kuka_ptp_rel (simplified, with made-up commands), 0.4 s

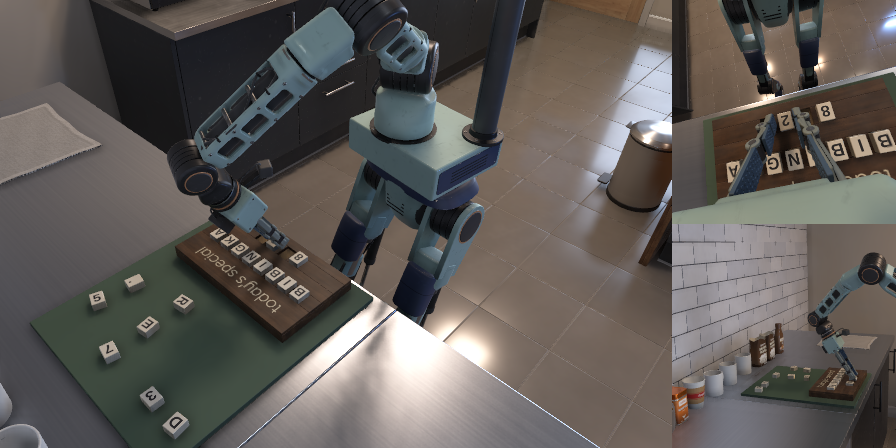R joints -34 51 -40 96 25 77 155, 406 25 68, -53 -8 -85, -14 99 0, 31. Torso joints 398. Base. Camera 842 745 806, -49 -59 -65, -77 63 1

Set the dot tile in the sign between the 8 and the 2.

PTP_REL {A1 1.20, A2 1.28, A3 0.80, A4 -10.81, A5 -8.41, A6 3.27, A7 -10.02}
GRIP(40.4)
